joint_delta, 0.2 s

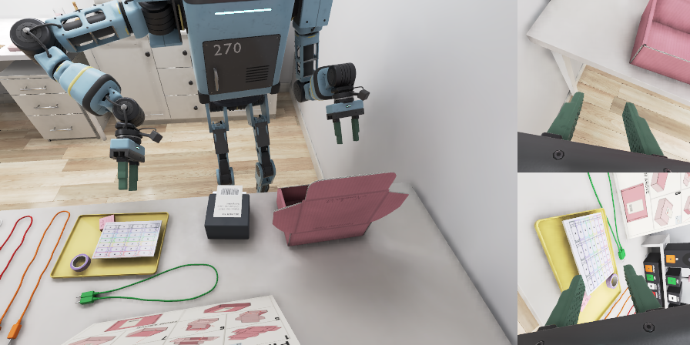R joints 82 82 -101 128 3 -56 6, 454 -413 129, 79 -17 -59, 57 -12 81, 50. L joints 13 6 3 136 7 -95 3, 417 282 118, 62 1 -79, 1 -100 0, 50. Torso joints 482. Base. Camera 991 -194 693, -65 19 -74, 27 96 1

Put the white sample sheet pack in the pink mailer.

R472479494468437508546500 L498499499504498498501500 B500500500
